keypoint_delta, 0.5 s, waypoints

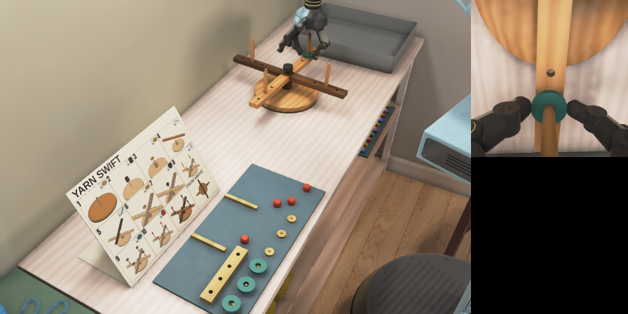R 262 899 1632, 0 100 0, -83 0 56, 40, tips 0 -33 175, 30 99 175, 0 30 178, -30 94 177. Base. Camera 1006, 0 65 76, 100 1 0

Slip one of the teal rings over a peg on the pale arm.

R500500500512501491489501508t500492500i500511493m500508500r500514493 B500500500
